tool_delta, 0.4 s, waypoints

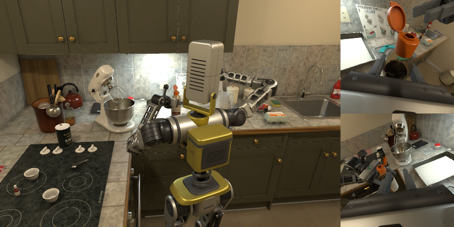R 126 480 1468, -91 38 14, 16 3 99, 32. L 54 578 1429, 57 34 75, 79 0 -61, 59. Base. Camera 842, 0 42 91, 100 -1 0

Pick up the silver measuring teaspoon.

R409557446457492525500 L501500499500500500490 B500500500
